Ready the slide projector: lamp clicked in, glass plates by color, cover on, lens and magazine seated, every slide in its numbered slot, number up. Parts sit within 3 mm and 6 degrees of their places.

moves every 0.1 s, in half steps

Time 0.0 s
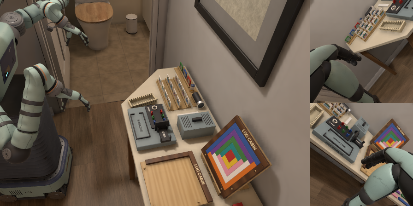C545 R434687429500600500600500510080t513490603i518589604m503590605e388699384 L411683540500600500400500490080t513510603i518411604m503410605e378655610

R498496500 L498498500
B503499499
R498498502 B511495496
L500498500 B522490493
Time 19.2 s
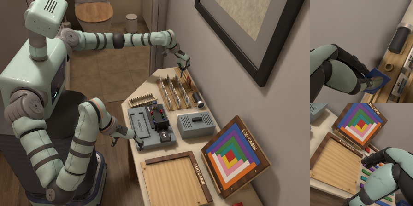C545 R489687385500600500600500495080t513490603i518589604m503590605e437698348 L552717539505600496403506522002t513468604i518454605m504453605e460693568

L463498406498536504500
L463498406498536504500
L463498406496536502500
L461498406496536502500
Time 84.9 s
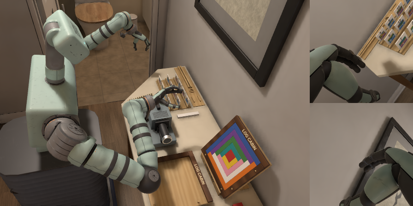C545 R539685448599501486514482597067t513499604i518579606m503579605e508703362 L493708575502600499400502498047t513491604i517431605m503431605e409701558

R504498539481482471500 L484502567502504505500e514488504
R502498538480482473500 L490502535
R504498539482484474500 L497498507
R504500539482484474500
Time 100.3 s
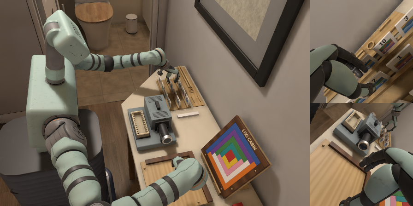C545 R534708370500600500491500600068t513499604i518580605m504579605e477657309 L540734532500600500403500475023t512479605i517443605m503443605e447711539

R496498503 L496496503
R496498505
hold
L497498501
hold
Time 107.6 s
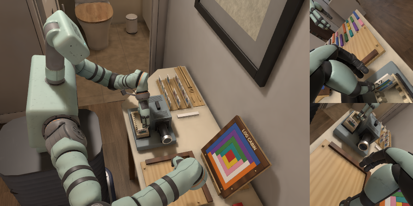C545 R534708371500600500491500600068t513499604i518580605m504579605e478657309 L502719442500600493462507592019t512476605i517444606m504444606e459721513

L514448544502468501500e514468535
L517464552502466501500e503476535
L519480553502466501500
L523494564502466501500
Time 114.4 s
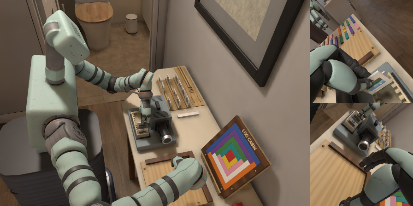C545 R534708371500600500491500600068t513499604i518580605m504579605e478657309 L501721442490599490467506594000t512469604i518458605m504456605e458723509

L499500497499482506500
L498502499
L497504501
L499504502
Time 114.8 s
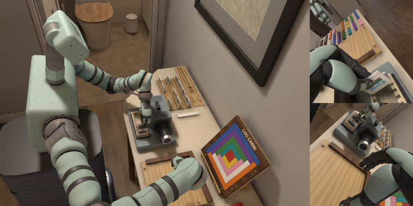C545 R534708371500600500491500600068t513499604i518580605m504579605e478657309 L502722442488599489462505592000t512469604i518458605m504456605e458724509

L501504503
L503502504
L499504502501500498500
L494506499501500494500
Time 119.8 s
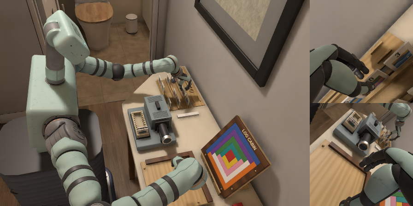C545 R534708371500600500491500600068t513499604i518580605m504579605e477657309 L556737521500600500403500474013t513474605i518448606m504448606e462712522

Lt500495500i500507500m500506500
L497498501t500495500i500507500m500506500
Lt500495499i500507499m500506499
Lt500495500m500505499
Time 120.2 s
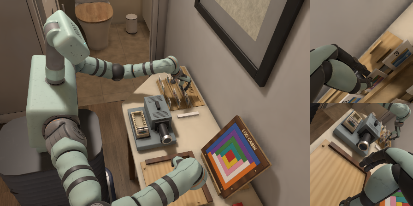C545 R534708371500600500491500600068t513499604i518580605m504579605e477657309 L556737521500600500403500474001t513469605i518455606m504454606e462712522

Lt500498499i500503499m500501499
L497492501t500494498i500504498m500501499
L497464501t501491497i499507498m500502499
L496430500500502500500t501491497
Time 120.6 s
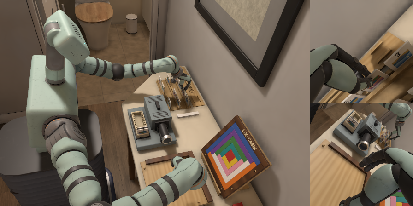C545 R534708371500600500491500600068t513499604i518580605m504579605e477657309 L556734521500600500403500474000t513468604i518456606m504455605e463711522

L493406497500514500500
L489396490498526499500
L478398476496532500500m500503498
L469408463497534501500
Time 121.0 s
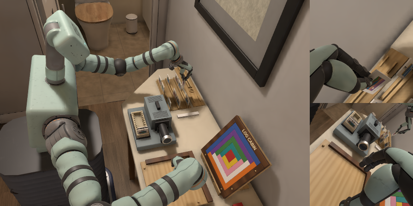C545 R534708371500600500491500600068t513499604i518580605m504579605e477657309 L554713518501600499400501491000t513468604i518457606m504456605e466705524

L464432454497534501500
L460456453496534500500
L461474451496536500500
L459484447496538500500
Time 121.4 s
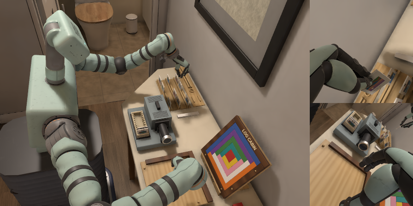C545 R534708371500600500491500600068t513499604i518580605m504579605e477657309 L546703507501600497401501517000t513468604i518457606m503456605e466704525

L449492436495536502500
L437496422495536502500e492524489
L434498416495536502500e491524487
L433500413495536502500e492520489
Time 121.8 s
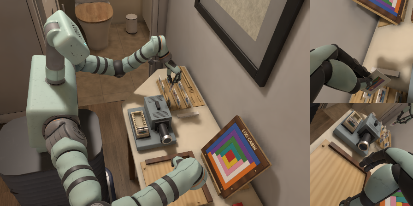C545 R534708371500600500491500600068t513499604i518580605m504579605e477657309 L534702491499600494410502543000t513468604i517457606m503456605e464708524

L433498413495536502500e494516488
L433500413496536503500e498514486
L433500413496538503500e501512483
L433500413495538502500
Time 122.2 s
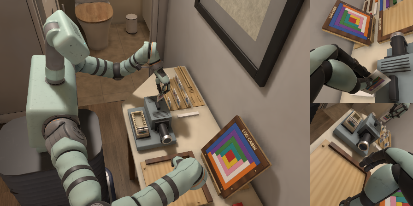C545 R534708371500600500491500600068t513499604i518580605m504579605e478657309 L520702472497600493425502566000t513468604i517457606m503456605e464711521

L437500419495536502500
L442500426495536502500
L453506440495536502500e504516469
L462514453495536502500e499524464
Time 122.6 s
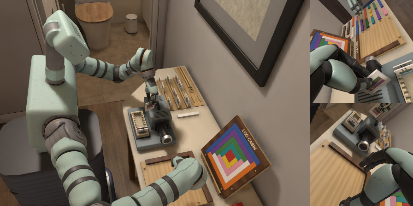C545 R534708371500600500491500600068t513499604i518580605m504579605e478657309 L508703456495600492445504584000t513468604i517457606m503456605e465713516

L462538453496534500500e484540459
L461564451496532500500e469556454
L472574467497530501500m500502500e461556455
L484570483497526501500e464542474
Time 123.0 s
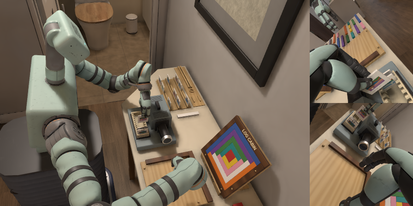C545 R534708371500600500491500600068t513499604i518580605m504579605e478657309 L501716447492599491468506594000t513468604i517457606m503456605e459723507

L494542495498514499500
hold
L497498501500502500500
hold
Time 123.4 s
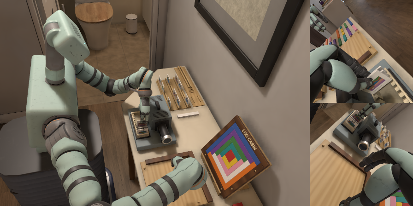C545 R534708371500600500491500600068t513499604i518580605m504579605e478657309 L500721446492599490474507596000t513468604i517457606m503456606e456726506

hold
L498498499500492500500
L499498497502486501500
L499500497502490501500
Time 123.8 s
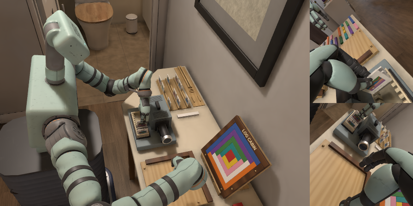C545 R534708371500600500491500600068t513499604i518580605m504579605e478657309 L501721445492599491470506595000t513468604i517457606m503456606e456726506

L498502499
L497504501
L498506504e498500508
L501504503e502494514
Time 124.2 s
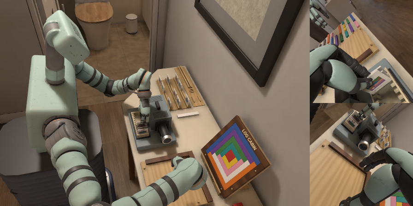C545 R534708371500600500491500600068t513499604i518580605m504579605e478657309 L501723445492599491468506595000t513468604i518457606m503456606e455727507

L503502504e503494512
L499504502502500496500
L496508500502498492500
L489512499502500487500
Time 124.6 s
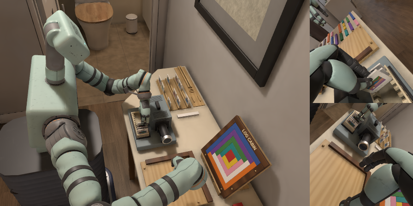C545 R534708371500600500491500600068t513499604i518580605m504579605e478657309 L501725445495599492468506594000t513468604i517457606m503456606e454727508

L487514498503500484500
L489508499
L496500500502500496500
hold
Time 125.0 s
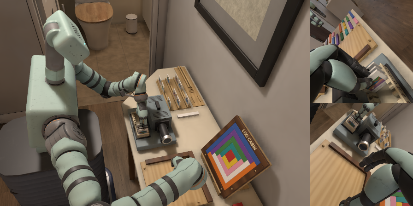C545 R534708371500600500491500600068t513499604i518580605m504579605e478657309 L500727445502600493468507595000t513468604i517457606m503456606e450730507

L497498501
Lt500493498i500504499
Lt500498500i500501500m500501500
L497496501t500501500i500499500m500499500
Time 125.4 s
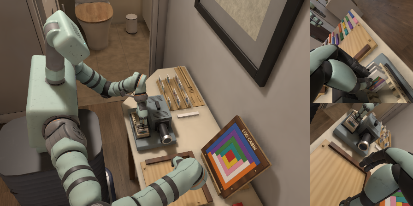C545 R534708371500600500491500600068t513499604i518580605m504579605e478657309 L500727445502600494468507595000t512469605i518457606m503456606e450730507

Lt500501500m500498500
L499496502t500502499i500498500m500497499
Lt500502500i500497500m500497500
L497490501500498500500t500506500i499493500m500493500
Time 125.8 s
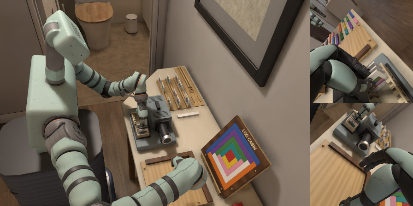C545 R534708371500600500491500600068t513499604i518580605m504579605e478657309 L500727445502600494468507595004t512471604i518455606m503453605e451730507

L498464508500490500500t500510500i500487500m500490500
L503440517500482500500t500507500i500489500e532468522
L510440536500476500500t500503500e528466531
L516452554499472502500i500498500e514470540
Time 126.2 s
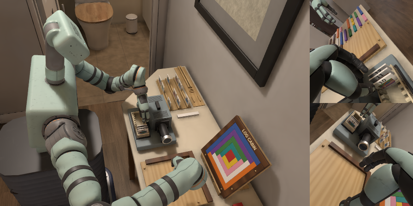C545 R534708371500600500491500600068t513499604i518580605m504579605e478657309 L501717449503600494457506590022t512478605i517443606m503444605e456724512

L519472567501470503500e500480542
L522488575502468501500e487490541
L528494586502468501500e479496539
L531496594500468500500e478496538
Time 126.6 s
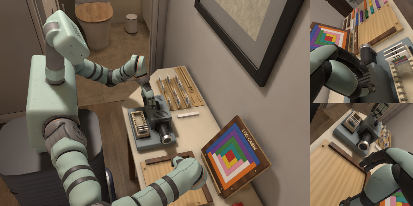C545 R534708371500600500491500600068t513499604i518580605m504579605e478657309 L507714465502600495437505577022t512478605i517443606m503443605e453721521

L531498599500468500500e477496535
L531498599502468501500e478494532
L531498599502468501500e483492527
L531498599502468501500e486492524
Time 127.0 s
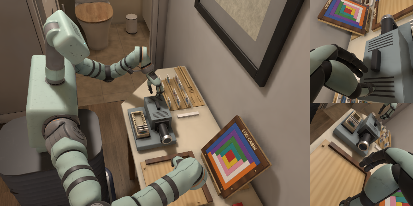C545 R534708371500600500491500600068t513499604i518580605m504579605e478657309 L514714484502600496422505562022t512478605i517443606m503443605e448720529

L531498599502468501500e491492520
L533498599502468501500e494490517
L533498599502468501500e498488514
L531498599504468502500e501486512
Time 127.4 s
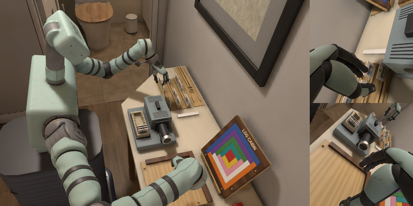C545 R534708371500600500491500600068t513499604i518580605m504579605e478657309 L521714506502600496409503541022t512478605i517443606m503443605e447718533

L532498597504468502500e506486510
L532498597502468501500e510486507
L531500590503466499500
L527502579503466499500
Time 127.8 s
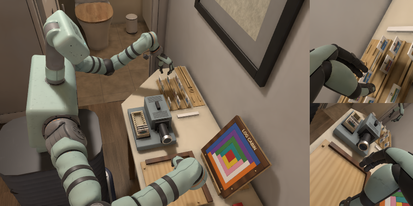C545 R534708371500600500491500600068t513499604i518580605m504579605e478657309 L528714527501600497402502518022t512478605i517443606m503443605e448714536

L522508566502466501500
L517520557504468502500
L517544552504470500500
L516568550503470499500
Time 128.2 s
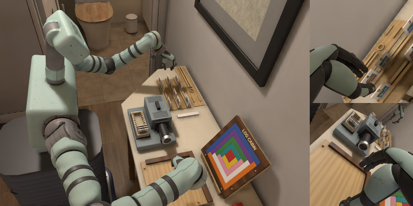C545 R534708371500600500491500600068t513499604i518580605m504579605e477657309 L533718542500600499400500494022t512478605i517443606m503443605e448714536

L511576534502472501500
L504570515502478501500
L500542504503488499500
L498512499
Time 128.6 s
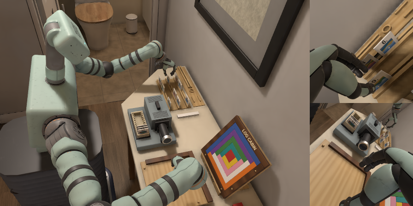C545 R534708371500600500491500600068t513499604i518580605m504579605e477657309 L535733549500600500403500475022t512478605i517443606m503443605e446718534

hold
L498498499500500500500
Lt500496500i500505500m500503500
L498506499t500494500i500507500m500505500
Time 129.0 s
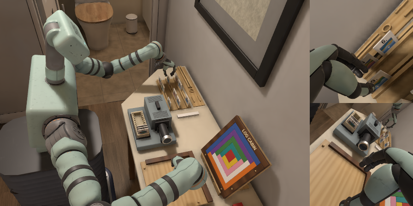C545 R534708371500600500491500600068t513499604i518580605m504579605e478657309 L536734548500600500403500475019t512476605i517445606m503444605e446718533

L498514499i500507500m500505500
L498514499t500494500i500507500m500505500
L498508499t500495500i500507500m500505500
Lt500495500i500507500m500505500
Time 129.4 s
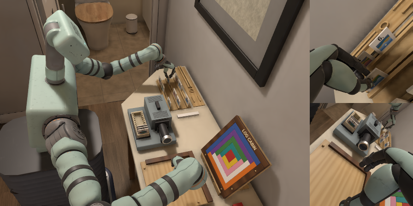C545 R534708371500600500491500600068t513499604i518580605m504579605e478657309 L536737548500600500403500475005t512470605i517453606m503450606e445719533

Lt500495500i500506499m500506500
Lt500494500m500506500
Lt500499500m500506500
Lt501494497i500505498m500500499
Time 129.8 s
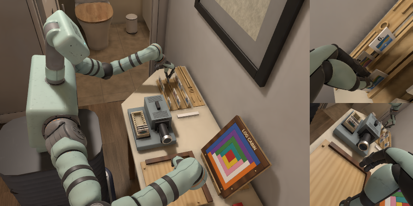C545 R534708371500600500491500600068t513499604i518580605m504579605e478657309 L536737548500600500403500475000t512469606i518457606m503456606e445719533

L497494501t501489495i500507497m500500498
L497466501
L498432499498502499500m500501499
L495406496498512499500t501489497
